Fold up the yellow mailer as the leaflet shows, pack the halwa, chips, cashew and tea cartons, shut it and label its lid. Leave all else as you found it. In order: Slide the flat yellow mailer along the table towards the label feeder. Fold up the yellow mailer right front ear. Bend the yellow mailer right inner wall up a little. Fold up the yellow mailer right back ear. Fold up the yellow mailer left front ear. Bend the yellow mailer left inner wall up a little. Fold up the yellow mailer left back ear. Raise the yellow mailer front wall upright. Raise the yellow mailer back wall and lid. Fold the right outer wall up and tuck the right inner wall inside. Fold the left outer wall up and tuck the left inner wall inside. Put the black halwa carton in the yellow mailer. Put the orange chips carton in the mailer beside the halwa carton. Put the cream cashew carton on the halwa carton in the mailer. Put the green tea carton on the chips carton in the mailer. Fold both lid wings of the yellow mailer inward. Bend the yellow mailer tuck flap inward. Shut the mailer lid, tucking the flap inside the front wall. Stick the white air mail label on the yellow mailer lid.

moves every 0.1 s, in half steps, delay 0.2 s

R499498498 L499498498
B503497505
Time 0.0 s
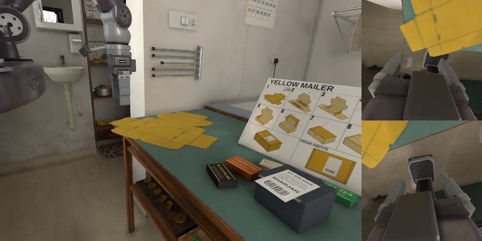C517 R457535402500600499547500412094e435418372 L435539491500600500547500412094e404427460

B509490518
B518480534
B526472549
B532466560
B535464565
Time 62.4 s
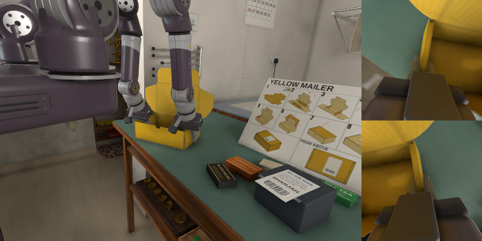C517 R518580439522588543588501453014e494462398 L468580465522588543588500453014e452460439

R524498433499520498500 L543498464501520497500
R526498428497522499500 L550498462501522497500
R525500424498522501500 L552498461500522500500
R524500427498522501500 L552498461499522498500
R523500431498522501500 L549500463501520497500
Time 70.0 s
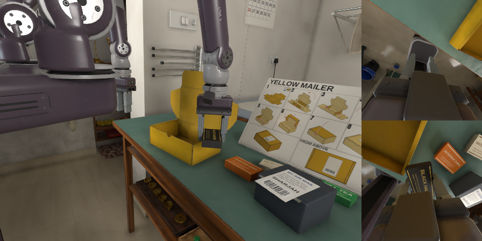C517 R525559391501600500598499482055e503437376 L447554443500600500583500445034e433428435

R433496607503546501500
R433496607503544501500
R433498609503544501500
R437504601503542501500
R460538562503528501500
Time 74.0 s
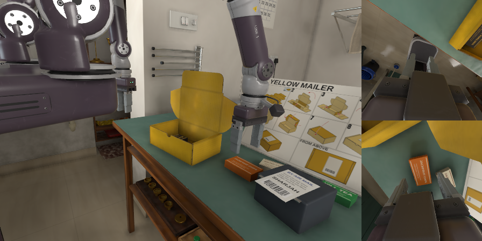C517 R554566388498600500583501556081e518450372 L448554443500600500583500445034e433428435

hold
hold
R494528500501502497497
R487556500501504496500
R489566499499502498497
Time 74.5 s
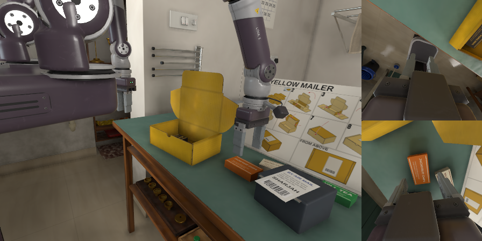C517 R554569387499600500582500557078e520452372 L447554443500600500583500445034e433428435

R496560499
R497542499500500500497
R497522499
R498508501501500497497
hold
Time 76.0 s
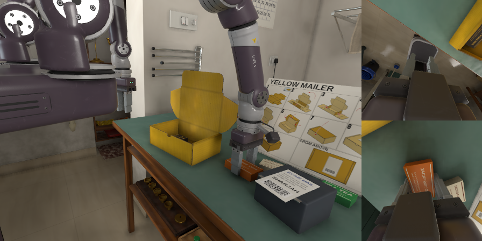C517 R553583387500600500582500557057e523463373 L447554443500600500583500445034e433428435

hold
R497492499
R497464499
R497438499
R498450501
R498480501
hold
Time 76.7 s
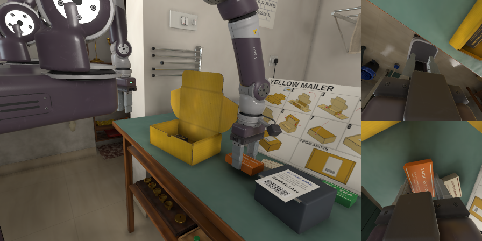C517 R553576387500600500582500557057e521458373 L448554443500600500583500445034e433428435

hold
hold
hold
R496496499
hold
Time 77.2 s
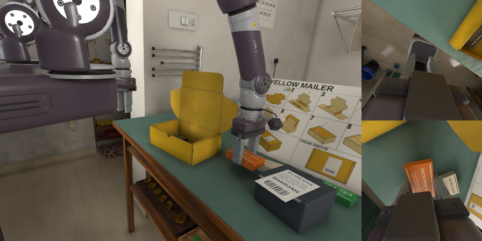C517 R553574387500600500582500557057e520456372 L447554443500600500583500445034e433428435

hold
hold
R451468498500526500500
R403440495500554500500
R384430495501562497500
R382432495500562500500
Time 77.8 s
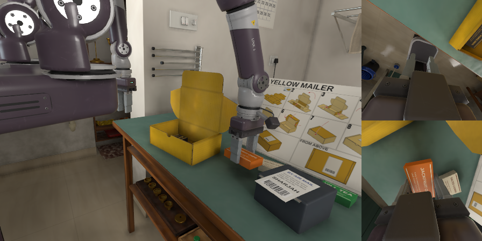C517 R546570387500600500589500545057e514447373 L448554443500600500583500445034e433428435

R387434498501562502500
R396440503501562504500
R415458522501562504500
R440480548501564504500
R472504579501564502500
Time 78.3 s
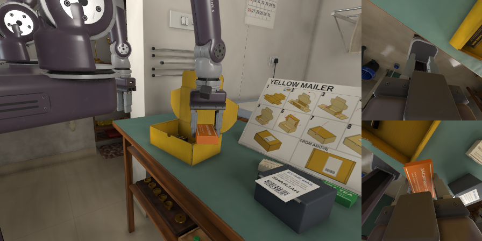C517 R519554387502600500600498494057e497431372 L447554443500600500583500445034e433428435

R496522602501562502500
R512534616501562502500
R515542613503558501500
R509564571503536501500
R502584525
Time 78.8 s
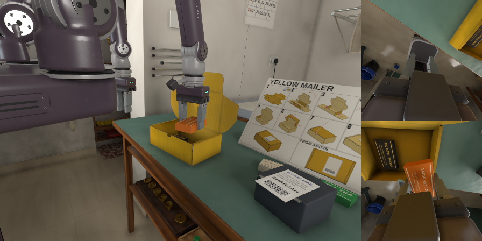C517 R513556409501600499579498439057e493436386 L447554443500600500583500445034e433428435

R499592504
R500586500
R499560498
R499534498
R497514499
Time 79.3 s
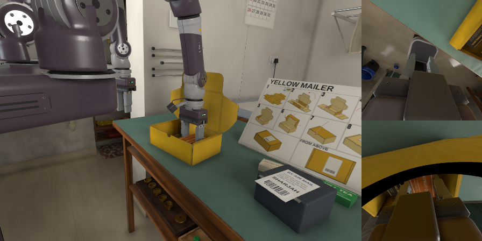C517 R515577418500600499568499427057e498455397 L447554443500600500583500445034e433428435

R498502501502500499513
R499500498
R499500498
hold
hold
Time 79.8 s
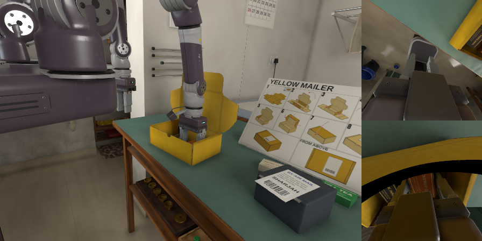C517 R515582418500600500569500427070e499459398 L447554443500600500583500445034e433428435

hold
R500456500
R500414500
R497400499
R496408489
R493442448
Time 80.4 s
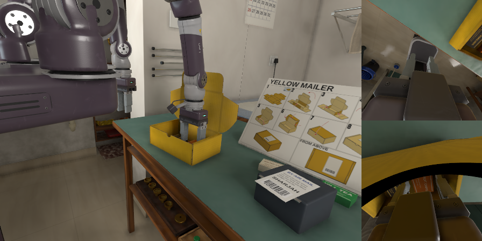C517 R515571418501600500569500427070e496447394 L447554443500600500583500445034e433428435

R491480404
R491498385
R493500384498504501500
R509500400497518499500
R530502420497534499500
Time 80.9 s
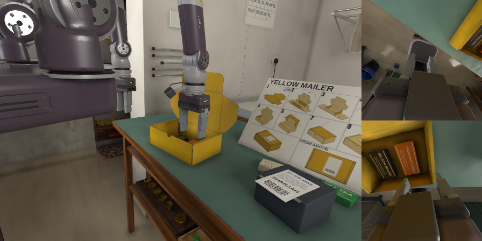C517 R513561402500600501569500427070e496438383 L447554443500600500583500445034e433428435

R557504451500550500500
R582506474500562500500
R602506491498568501500
R611506503498570501500
R614506508499568498500
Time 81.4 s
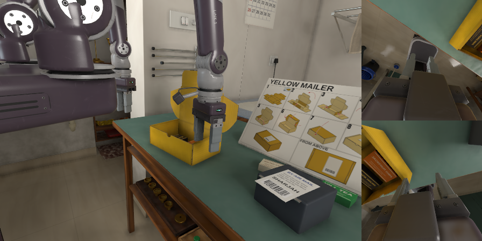C517 R527562384500600500532500405070e508440371 L447554443500600500583500445034e433428435

R616506507499568498500
R616504507501568497500
R619504509501570497503
R617506509499568498500
R609506510499564498500
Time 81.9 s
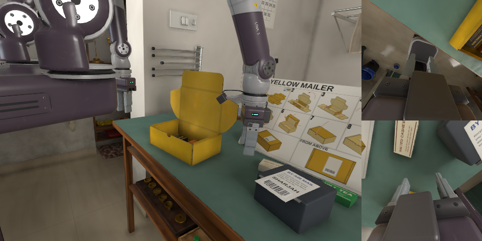C517 R559564386499600500469500405070e522453370 L447554443500600500583500445034e433428435

R567502505501540497500
hold
R500496500
hold
hold
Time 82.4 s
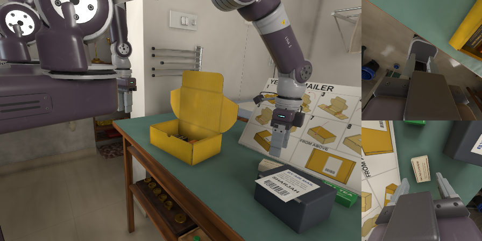C517 R578566388499600500436500423073e528463369 L448554443500600500583500445034e433428435

hold
hold
hold
R501528497500500500497
R503560495
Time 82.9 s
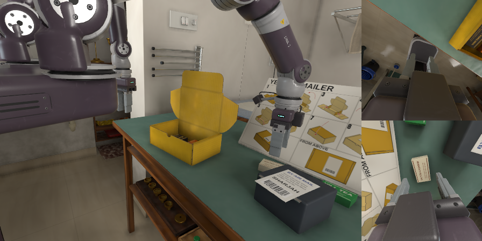C517 R578566388500600500436500423073e528463369 L448554443500600500583500445034e433428435

R501570497500500500497
R500562500
R497542499501500497497
R497522499
R497506499500502500497
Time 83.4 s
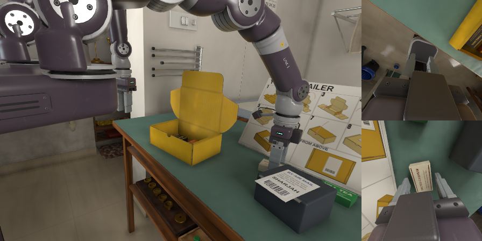C517 R579580387499600500437499423067e530475370 L448554443500600500583500445034e433428435

hold
R498498501500500500497
hold
R496498499499500498497
hold
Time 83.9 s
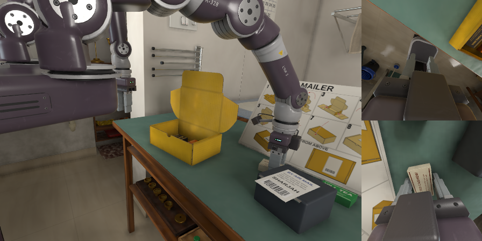C517 R578583387499600500436500423058e531478370 L447554443500600500583500445034e433428435

R498496501500500500497
hold
R497498499500500500497
hold
R497498499500500500497
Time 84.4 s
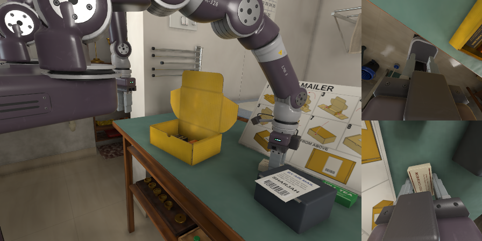C517 R578583387500600500436500423052e530478370 L447554443500600500583500445034e433428435

hold
hold
R498492501
R498464501
R496436499
R496450499
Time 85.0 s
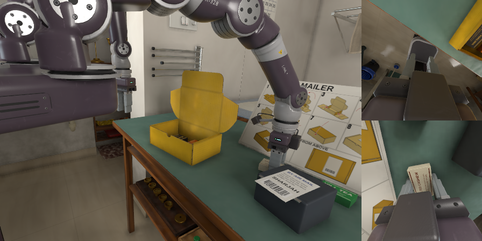C517 R578582387500600500436500423049e530477370 L448554443500600500583500445034e433428435

R498480501
R500496500
hold
R497488499500496500500
R496440499502476499500
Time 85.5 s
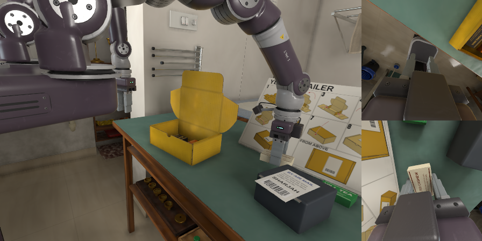C517 R578574387500600500436500423049e529470369 L447554443500600500583500445034e433428435

R494394500501458497500
R480384498499448498500
R460402499498446501500
R429436501498446501500
R399468500498446501500
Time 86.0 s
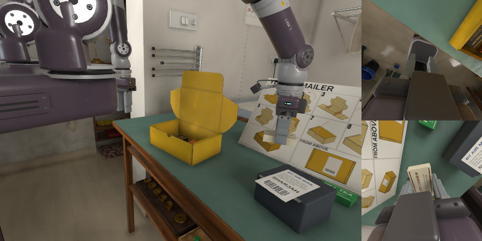C517 R576554387501600501464501407049e525455368 L447554443500600500583500445034e433428435

R380484500499446503500
R369494500499448503500
R365498501501446502500
R365498501501446502500
R365500499498446501500
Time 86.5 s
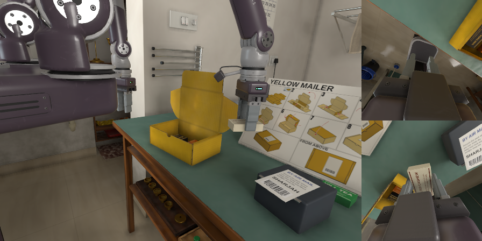C517 R547548387501600500513500401049e510436368 L447554443500600500583500445034e433428435

R368500502498446501500
R379498516501446502500
R393498534501448502500
R418500563499464503500
R443500589499484503500
